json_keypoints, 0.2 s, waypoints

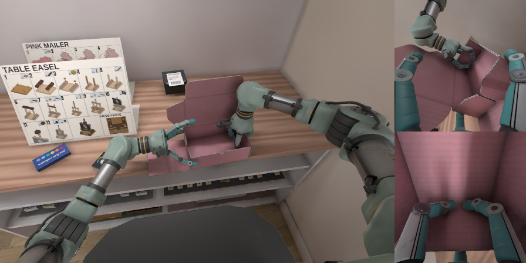R 555 -243 799, 0 0 -100, 91 -42 0, 23, tips 0 -19 144, 14 8 142, -19 12 145. L 526 -50 882, 9 -99 -6, -87 -6 -49, 142, tips 0 92 141, 72 -42 145, -85 -50 136. Base. Head -8 49. Camera 104 -11 1403, 65 -9 -75, -14 -99 0
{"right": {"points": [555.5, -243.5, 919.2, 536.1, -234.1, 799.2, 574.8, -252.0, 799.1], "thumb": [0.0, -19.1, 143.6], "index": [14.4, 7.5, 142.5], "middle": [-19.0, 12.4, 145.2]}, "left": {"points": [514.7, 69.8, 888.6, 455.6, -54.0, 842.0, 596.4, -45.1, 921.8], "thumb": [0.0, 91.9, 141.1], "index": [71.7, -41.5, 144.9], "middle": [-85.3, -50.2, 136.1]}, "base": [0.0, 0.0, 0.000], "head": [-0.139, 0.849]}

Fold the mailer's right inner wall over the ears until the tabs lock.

{"right": {"points": [558.9, -250.9, 919.5, 549.1, -245.4, 799.5, 568.5, -254.4, 799.4], "thumb": [0.0, 1.6, 131.0], "index": [-9.6, -5.5, 124.5], "middle": [12.0, -6.6, 122.2]}, "left": {"points": [513.9, 68.7, 888.1, 456.0, -55.6, 841.7, 596.5, -45.3, 921.9], "thumb": [0.0, 86.9, 144.1], "index": [75.7, -43.5, 142.9], "middle": [-81.1, -45.5, 139.5]}, "base": [0.1, 0.1, 0.000]}
